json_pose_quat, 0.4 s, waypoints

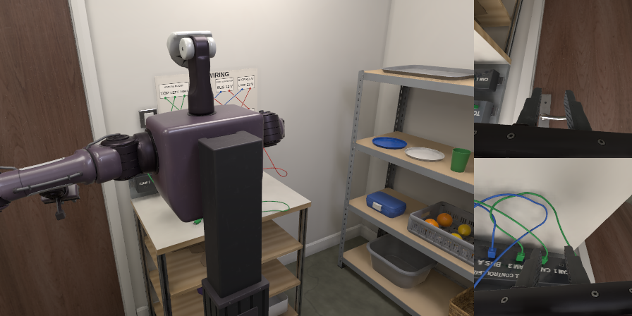R 536 -77 160, 48 23 -85, -43 90 0, 31. L 484 368 211, 74 -18 -65, 23 97 -1, 31. Base. Camera -783 367 792, 81 -46 -36, -50 -87 -2
{"right": {"position": [0.536, -0.077, 0.160], "rotation": [0.270, -0.212, 0.937, 0.061], "gripper": 0.031}, "left": {"position": [0.484, 0.368, 0.211], "rotation": [0.417, 0.103, 0.902, -0.051], "gripper": 0.031}, "base": [0.000, 0.000, 0.000]}

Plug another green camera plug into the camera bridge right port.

{"right": {"position": [0.492, -0.096, 0.144], "rotation": [0.247, -0.419, 0.866, 0.119]}, "left": {"position": [0.484, 0.368, 0.210], "rotation": [0.417, 0.103, 0.902, -0.050]}}
